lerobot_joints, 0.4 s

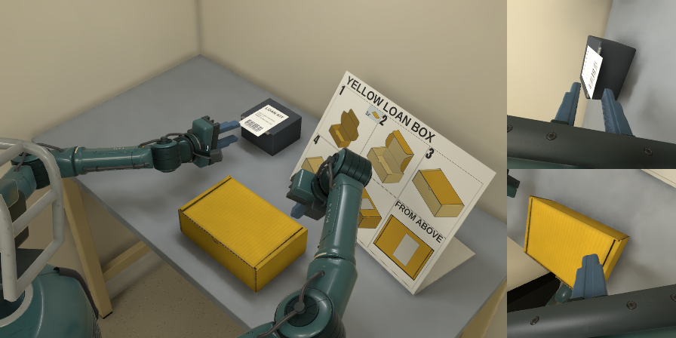R joints 112 28 -106 62 -44 80 -3, 576 -115 145, 0 51 -86, 54 -72 -43, 0. L joints 71 41 -72 91 8 -49 -19, 708 209 94, 98 -2 -22, -22 1 -98, 30. Torso joints 252. Base. Camera -74 -626 1006, 53 52 -67, 70 -71 0
{"right_j1.pos": 112.5, "right_j2.pos": 28.4, "right_j3.pos": -105.9, "right_j4.pos": 61.6, "right_j5.pos": -44.2, "right_j6.pos": 79.5, "right_j7.pos": -2.5, "right_grip.pos": 0, "left_j1.pos": 71.4, "left_j2.pos": 41.0, "left_j3.pos": -71.8, "left_j4.pos": 90.6, "left_j5.pos": 8.3, "left_j6.pos": -48.8, "left_j7.pos": -19.4, "left_grip.pos": 28, "t1.pos": 251.9, "forward.pos": 0.0, "left.pos": 0.0, "turn_left.pos": 0.0}

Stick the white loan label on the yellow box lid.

{"right_j1.pos": 112.5, "right_j2.pos": 28.4, "right_j3.pos": -105.9, "right_j4.pos": 61.6, "right_j5.pos": -44.2, "right_j6.pos": 79.5, "right_j7.pos": -2.5, "right_grip.pos": 0, "left_j1.pos": 71.8, "left_j2.pos": 37.3, "left_j3.pos": -72.0, "left_j4.pos": 83.3, "left_j5.pos": 8.1, "left_j6.pos": -45.2, "left_j7.pos": -20.2, "left_grip.pos": 28, "t1.pos": 251.9, "forward.pos": 0.2, "left.pos": 0.1, "turn_left.pos": 0.0}
